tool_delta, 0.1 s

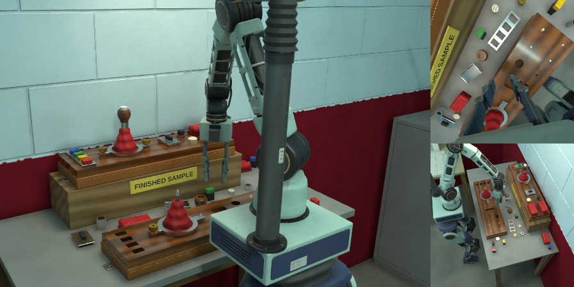R 16 592 1448, 1 100 -1, 99 -1 -13, 40. Base. Camera 751, 1 32 95, 100 -3 0

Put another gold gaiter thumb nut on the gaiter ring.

R539524514500500453500 B500500500
